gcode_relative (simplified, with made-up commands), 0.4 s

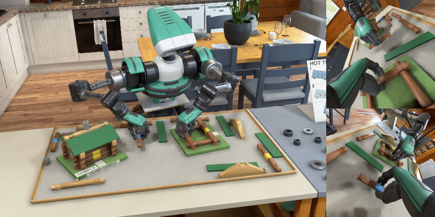R 521 -320 866, 1 0 -100, 28 96 0, 15, tips 14 32 124, 23 61 126, 6 62 125, -10 40 60, -21 40 55. L 595 -125 867, 0 0 -100, 9 100 0, 18, tips 15 -30 124, 24 -63 125, 6 -63 125, -10 -43 56, -22 -42 51. Base. Camera 1822 -694 1627, -85 32 -42, 37 93 -4

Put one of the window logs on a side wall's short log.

T1 G91 G1 X25.0 Y40.0 Z27.7 A0.0 B0.1 C-13.6 S0.3
T1 M100 (index) -0.1 -0.9 -0.3
T1 M100 (ring) 0.1 0.5 -1.2
T1 M100 (little) -0.1 0.6 -1.0
T2 G91 G1 X-4.1 Y14.4 Z30.5 A0.0 B-0.2 C1.8 S29.7
T2 M100 (thumb) -0.1 7.4 0.4
T2 M100 (index) 0.1 -5.6 0.1
T2 M100 (middle) 0.0 -5.6 0.2
T2 M100 (ring) 0.1 1.2 4.1
T2 M100 (little) -0.7 0.2 2.3
